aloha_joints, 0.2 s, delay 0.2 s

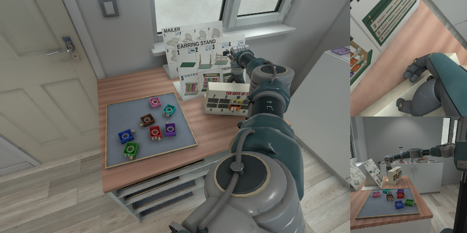R joints 55 80 -67 31 -92 80 -110, 309 -755 876, 17 46 -87, -47 -74 -48, 40, tips 15 19 124, 24 74 125, 6 74 125, -10 41 66, -21 39 59. Torso joints 701. Base. Head -50 48. Camera 103 -68 1421, 43 -51 -74, -77 -64 0
[0.954, 1.394, -1.178, 0.539, -1.607, 1.399, -1.916, 0.42, 0.015, 0.019, 0.124, 0.024, 0.074, 0.125, 0.006, 0.074, 0.125, -0.010, 0.041, 0.066, -0.021, 0.039, 0.059, 0.701, 0.000, 0.000, 0.000, -0.872, 0.833]

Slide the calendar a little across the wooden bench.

[0.872, 1.489, -1.191, 0.719, -1.531, 1.363, -1.826, 0.42, 0.015, 0.019, 0.124, 0.024, 0.074, 0.125, 0.006, 0.074, 0.125, -0.010, 0.041, 0.066, -0.021, 0.039, 0.059, 0.701, 0.000, 0.000, 0.001, -0.872, 0.833]
